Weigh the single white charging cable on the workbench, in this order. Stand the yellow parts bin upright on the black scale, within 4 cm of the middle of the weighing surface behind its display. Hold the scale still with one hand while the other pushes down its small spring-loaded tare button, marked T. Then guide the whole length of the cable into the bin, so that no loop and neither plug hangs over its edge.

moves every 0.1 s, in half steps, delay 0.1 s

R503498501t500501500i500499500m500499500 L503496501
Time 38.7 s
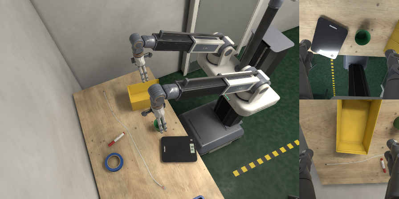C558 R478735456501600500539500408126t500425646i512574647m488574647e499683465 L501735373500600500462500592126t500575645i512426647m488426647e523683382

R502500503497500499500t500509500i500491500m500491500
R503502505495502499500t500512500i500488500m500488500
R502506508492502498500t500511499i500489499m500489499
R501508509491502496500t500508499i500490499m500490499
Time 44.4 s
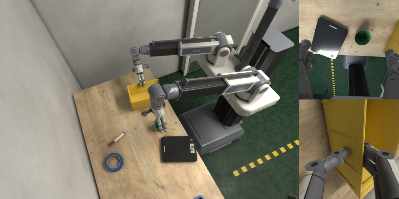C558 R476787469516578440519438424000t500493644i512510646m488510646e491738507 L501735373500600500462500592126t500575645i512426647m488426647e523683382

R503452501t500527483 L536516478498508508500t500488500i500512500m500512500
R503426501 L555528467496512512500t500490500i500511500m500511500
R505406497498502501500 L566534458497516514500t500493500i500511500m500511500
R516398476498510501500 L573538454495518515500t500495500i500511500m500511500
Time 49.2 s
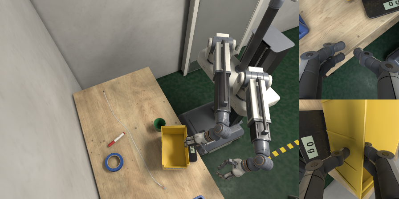C558 R545780351438579501421438501000t500493644i512509646m488509646e587732375 L586786315438578503528519594014t500516645i512485647m488485647e629737338

R502512503t500499500i500501500m500501500
R501504502t500498500i500502500m500502500
R501500502t500498500i500503500m500503500
Rt500496500i500503500m500503500
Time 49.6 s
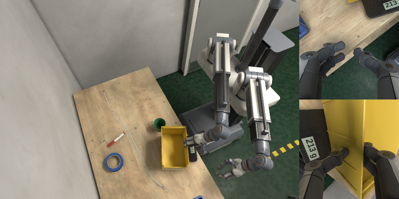C558 R545782351438578501422438501003t500491644i512512646m488512646e587734376 L586786315438578503528519594014t500516645i512485647m488485647e629737338

Rt500487501i500510500m500510500
R499494503t500487501m500508500
R500472504t500492500i500506500 L498498501
R501448506499500498500t500497500
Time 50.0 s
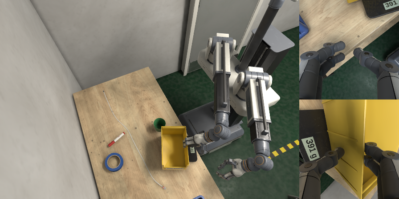C558 R545782351438578501422438501021t500481645i512519646m488519646e587734376 L586786315438578503528519594014t500516645i512485647m488485647e629737338

R510432513495498491500
R519432524487498487500 L496496505
R529456536479496480500 L482496516500500496500
R537484543475494473500 L464498526499500491500
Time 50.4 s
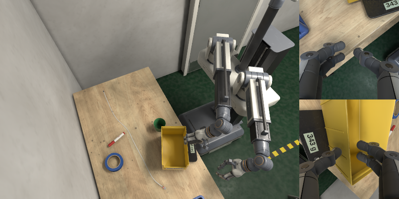C558 R547771353442581497419442503026t500478645i512521646m488521646e587723380 L585786315438578503528519594014t500516645i512485647m488485647e629737338

R541498548473494470500 L446500537501500486500
R541502548471494471500 L429500545500500481500
R541510545471494471500 L419500551499502479500
R537524543472494473500 L415500556499502479500
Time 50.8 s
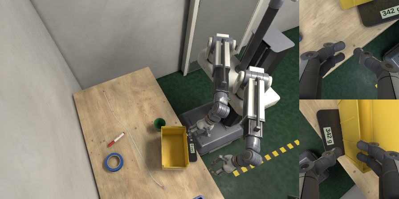C558 R555770362459589479409460509026t500478645i512521646m488521646e586719399 L575786321446584503530516594014t500516645i512485647m488485647e617735343

R527558530479494477500 L417508559499500479500
R518588517486496485500 L424518560500500481500
R505600504493498492500 L450536553500500488500
R498592497 L476546545501500495500
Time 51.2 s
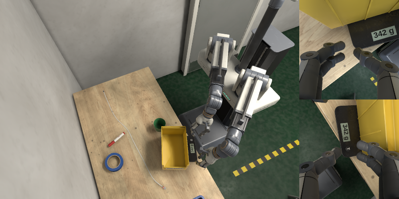C558 R562781367474590464403476510026t500478645i512521646m488521646e584728413 L559789333459591503533512594014t500516645i512485647m488485647e597734352

R497572495 L495544534
R498550497 L499534522
R500524500 L501518513
hold
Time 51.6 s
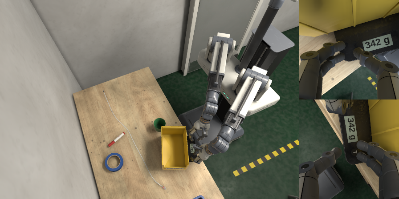C558 R561797366475589463403477510026t500478645i512521646m488521646e584741413 L556798339461592503533511594014t500516645i512485647m488485647e594740358

R501498502
hold
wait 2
L501500502497502499500
L499504503
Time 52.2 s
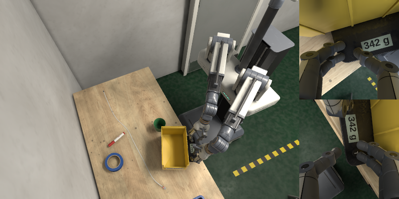C558 R561798366475590463403477510026t500478645i512521646m488521646e584742413 L556799340461592504533510594014t500516645i512485647m488485647e594741358

L499508503
L499510503
L501510502
L501508502
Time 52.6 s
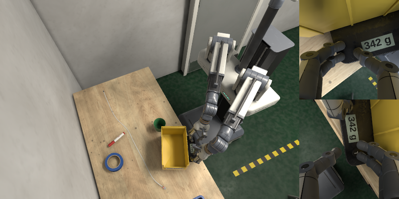C558 R561798366475590463403477510026t500478645i512521646m488521646e584742413 L556801340461592503534511593014t500516645i512485647m488485647e594743359

L501506502
hold
L501506502
hold
Lm500499501
R498500501499500498500
R498504501
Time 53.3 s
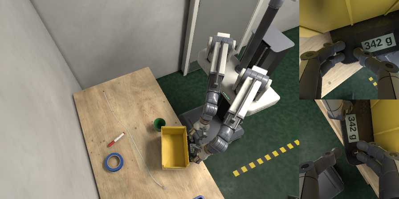C558 R561798366475590463403477510026t500478645i512521646m488521646e584742413 L555801340461592502534512593014t500516645i512485647m488485646e594743359

R499508498497500499500
R498508497 L501504502
R499508498
R500510500 Lt500501501
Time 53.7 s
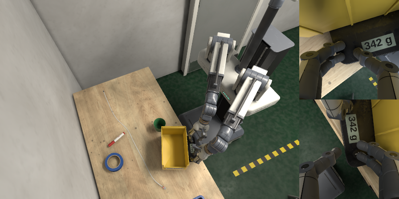C558 R561800366476589462403478511026t500478645i512521646m488521646e583743413 L555801340461592502534512593014t500516645i512485647m488485646e594743359

R501508502
R500506500
R500504500
R500504500 Lm500499501
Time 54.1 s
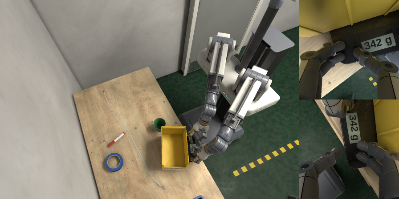C558 R561802366476589462403478511026t500478645i512521646m488521646e583745413 L555801340461592503534512593014t500516646i512485647m488485646e594743359

R501506502 L501502502
R501506502 L501504502
R499508503
R498498501
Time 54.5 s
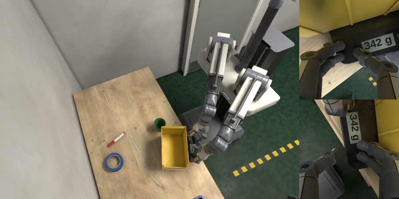C558 R561803366476589462403478511026t500478645i512521646m488522646e583745413 L556801340461592503534512593014t500516646i512485647m488485647e594743359

Lt500502500
R500498500m500500501
hold
Rm500500501
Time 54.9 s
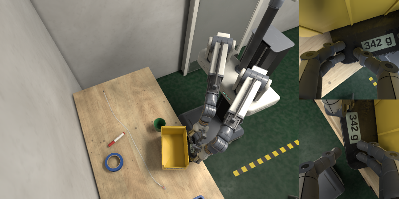C558 R561802366476589462403478511026t500478645i512521646m488521646e583745413 L555801340461592502534512593015t500517645i512485647m488485646e594743359

Rm500500501
R500498500
R500492500
R500488500
R498482501
R499482503
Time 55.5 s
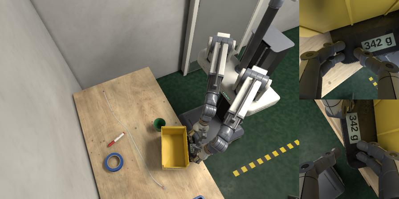C558 R561801366476589462403478511026t500478645i512521646m488521647e583744413 L555801340461592502534512593015t500517645i512485647m488485646e594743359

hold
Rm500500499
R500498500
Lt500500501
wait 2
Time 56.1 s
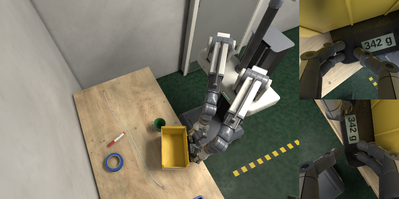C558 R561799366476589462403478511026t500478645i512521646m488521646e583743413 L556801340461592502534512593014t500516646i512485647m488485647e594743359

R500500500 Lm500498501
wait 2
Lt500501500m500499501
hold
R501496502t500503500i500497500m500497500 L500502500
R503478505t500505500i500495500m500496500 L501484497
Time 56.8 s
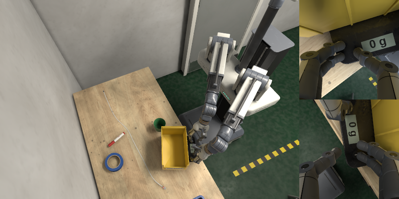C558 R561799366476589462403478511026t500478645i512521646m488521646e583743413 L556801340461592503534512593015t500516646i512485647m488485647e594743359

R504454514m500496500 L504462491t500504500i500497500m500495501
R503436536497504499500t500501500i500499500m500499500 L521450476500500504500t500512500i500488500m500488500
R498432559495510499500t500507498i500495499m500495499 L543452463500500512500t500519500i500481500m500482499
R489442583490518499500t500502500i500498500m500498500 L558466453500500516500t500523500i500475500m500477499
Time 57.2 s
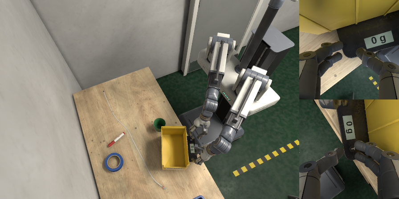C558 R561790370475589461403479513018t500482645i512517646m488518646e584737416 L558794337459591503534512593029t500524646i512478647m488477647e596739357

R478456595487522498500t500507498i500494499m500495499 L566478451500500516500t500525499i500473499m500474499
R450468584486524499500t500498501i500500501m500500501 L568484450500500516500t500526499i500472499m500473499
R421476562486524499500 L569484452501500518500t500528500i500475500m500475500
R402486547488522500500 L567486453501500518500t500523500i500477500m500476500
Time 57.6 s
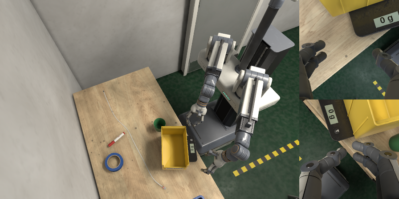C558 R554782387470585457406481529011t500486645i512514646m488515646e583731435 L571790326449586503532515593092t500555646i512446647m488446647e610737348

R396494544490518499500i500501500 L564486455500498516500t500513500i500485500
R397498550491516501500 L553488464500498512500t500507499i500492499m500492499
R399500554491516501500 L537490473499500510500
R400500551491516501500 L520494486i500499500
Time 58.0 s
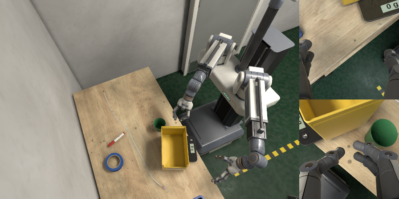C558 R533781396465582455411485542014t500484645i512515647m488515647e570731443 L583787317440580504530518594126t500574646i512427647m488427647e625738340

R396502544493514500500
R393502539493514500500
R391502533493514500500
R392500526491516501500 L501496502
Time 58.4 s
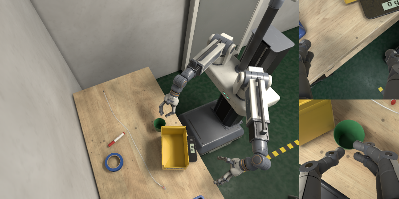C558 R511781405461580454415488552014t500484645i512515647m488515647e554733450 L584787316439579504530519594126t500576645i512426647m488426646e627738338

R390502519491516501500
R391506512491516501500
R390510503490518499500 L501498502
R391512493488518500500
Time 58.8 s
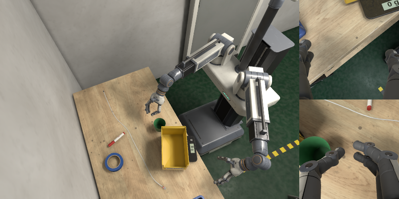C558 R488783407457578454421492561014t500484645i512515647m488515647e537735451 L584787316439579504530519594126t500576645i512426647m488426646e627738338

R390512484488518500500
R392514476488518500500
R397516469488520500500
R400518467488520500500
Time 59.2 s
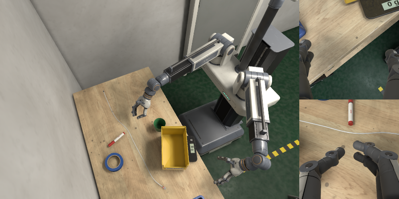C558 R466786403451574454430498571014t500484645i512515647m488515647e518739447 L584787316439579504530519594126t500576645i512426647m488426646e628738338

R406516468490518499500
R418520472491514501500
R432524476494512501500
R446534481496508500500
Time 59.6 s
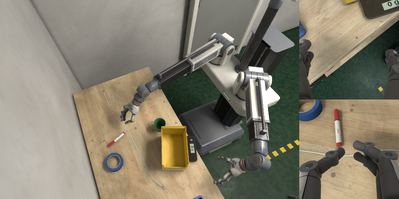C558 R447791397446572455439504579014t500484645i512515647m488515647e502744439 L584787316439579504530519594126t500576645i512426647m488426646e627738338

R457542484
R468544489498502501500
R477536493
R489522497
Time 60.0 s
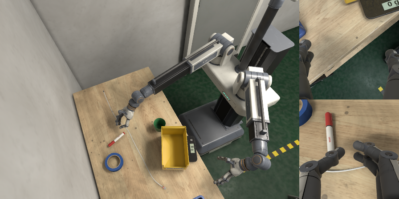C558 R438799393445571456441505581014t500484645i512515647m488515647e493751434 L584787316439579504530519594126t500576645i512426647m488426646e628738338

hold
hold
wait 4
R502496503
hold
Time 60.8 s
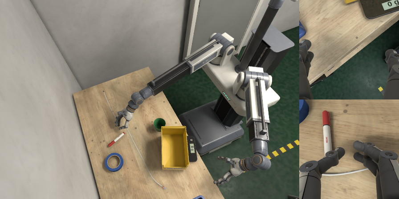C558 R437802393445571456441505581014t500484645i512515647m488515647e492754434 L584787316439579504530519594126t500576645i512426647m488426646e628738338

hold
R501496502
hold
R503498501
R507500503502500496500
R509502504503500493500
R509502507503500493500
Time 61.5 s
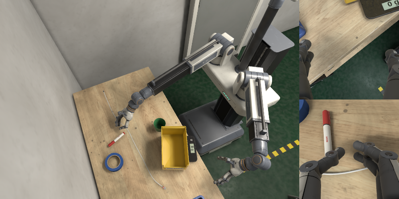C558 R438802393445571456441505581014t500484645i512515647m488515647e492754434 L584787316439579504530519594126t500576645i512426647m488426646e628738338

R506506506502500496500
R502508503
R503508501
R503506501
